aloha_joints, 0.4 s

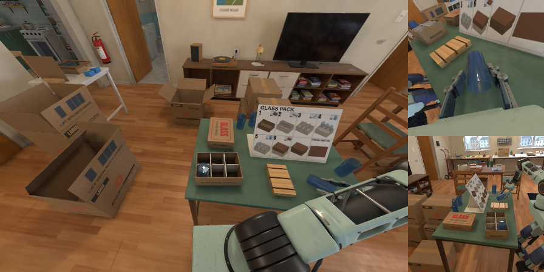R joints 75 71 -18 64 56 99 -152, 265 -451 32, 61 61 -51, 71 -71 0, 63. Torso joints 308. Base. Camera 0 132 666, 70 -2 -72, -3 -100 0
[1.302, 1.242, -0.308, 1.126, 0.971, 1.721, -2.658, 0.45, 0.308, 0.000, 0.000, 0.000]

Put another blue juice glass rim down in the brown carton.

[1.167, 1.072, -0.387, 1.339, 0.923, 1.496, -2.672, 0.45, 0.308, 0.000, 0.000, 0.000]
